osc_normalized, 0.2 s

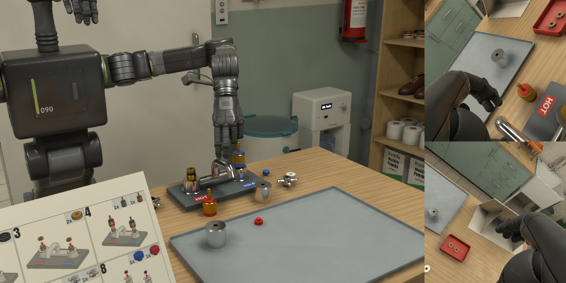R 436 39 1341, 0 0 -100, 100 0 0, 96, tips 15 -12 123, 21 106 124, 4 106 125, -13 107 122, -28 104 102. L 523 324 993, -1 0 -100, -89 46 1, 42, tips 15 -19 125, 24 -75 125, 6 -76 125, -10 -40 66, -21 -39 59. Camera 1453 -177 1402, -84 43 -34, 46 88 -4

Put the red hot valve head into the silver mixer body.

[0.000, 0.000, 0.000, 0.000, 0.000, 0.000, -1.00, 0.000, 0.000, 0.000, 0.000, 0.000, 0.000, 0.000, 0.000, 0.000, 0.000, 0.000, 0.000, 0.000, 0.000, 0.000, 0.116, -0.151, -0.035, 0.002, -0.007, 0.215, 0.12, 0.000, 0.000, 0.000, 0.000, 0.000, 0.000, 0.000, 0.000, 0.000, 0.000, 0.000, 0.000, 0.000, 0.000, 0.000]
